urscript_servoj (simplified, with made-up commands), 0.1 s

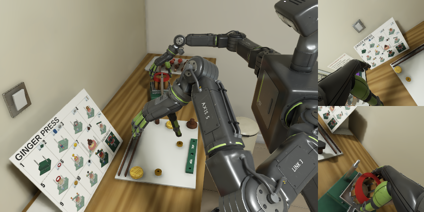R joints 87 79 -90 76 106 -53 -25, 509 -518 144, 1 2 -100, 96 28 1, 92, tips 15 -5 125, 21 103 125, 4 102 125, -12 98 122, -28 98 105. L joints 90 51 -59 121 71 -102 62, 449 195 307, 0 0 -100, -100 0 0, 96, tips 15 12 123, 21 -106 124, 4 -106 125, -13 -107 122, -28 -104 102. Torso joints 437. Base. Camera 385 726 736, 9 -84 -54, -99 -11 -1
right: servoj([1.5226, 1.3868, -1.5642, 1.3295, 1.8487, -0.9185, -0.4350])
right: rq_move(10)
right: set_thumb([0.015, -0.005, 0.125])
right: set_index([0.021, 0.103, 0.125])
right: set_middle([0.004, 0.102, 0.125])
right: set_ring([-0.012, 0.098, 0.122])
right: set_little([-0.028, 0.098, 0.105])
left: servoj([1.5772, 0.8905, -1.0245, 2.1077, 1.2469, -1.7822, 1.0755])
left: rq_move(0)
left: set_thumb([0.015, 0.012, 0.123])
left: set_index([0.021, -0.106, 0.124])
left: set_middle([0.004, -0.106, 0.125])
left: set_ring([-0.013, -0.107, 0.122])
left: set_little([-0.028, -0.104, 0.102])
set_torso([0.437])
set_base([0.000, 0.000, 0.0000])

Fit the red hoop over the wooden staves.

right: servoj([1.5069, 1.3844, -1.5672, 1.3274, 1.8540, -0.8998, -0.4416])
right: rq_move(49)
right: set_thumb([0.015, 0.008, 0.126])
right: set_index([0.020, 0.097, 0.126])
right: set_middle([0.005, 0.094, 0.126])
right: set_little([-0.028, 0.099, 0.106])
set_base([0.000, 0.000, 0.0001])
